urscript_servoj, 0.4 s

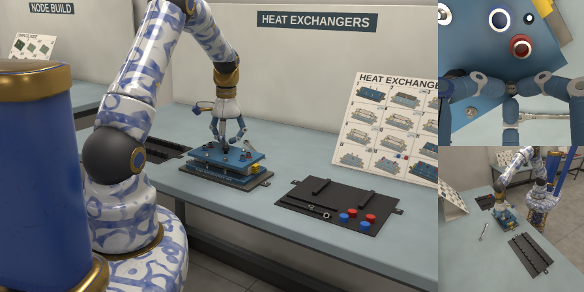R joints 10 35 0 90 0 54 -10, 567 -85 70, 2 0 -100, 100 0 2, 15, tips 0 -16 133, 14 7 133, -13 7 132. Torso joints 504. Base. Camera -546 -354 496, 91 24 -35, 25 -97 -1
servoj([0.1690, 0.6149, -0.0012, 1.5684, 0.0083, 0.9413, -0.1771])
rq_move(229)
set_thumb([0.000, -0.016, 0.133])
set_index([0.014, 0.007, 0.133])
set_middle([-0.013, 0.007, 0.132])
set_torso([0.504])
set_base([0.000, 0.000, 0.0000])

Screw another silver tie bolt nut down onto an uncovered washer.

servoj([0.3226, 0.6278, 0.2140, 1.5671, -0.1406, 0.9491, -0.9925])
rq_move(228)
set_thumb([0.000, -0.015, 0.133])
set_index([0.013, 0.007, 0.133])
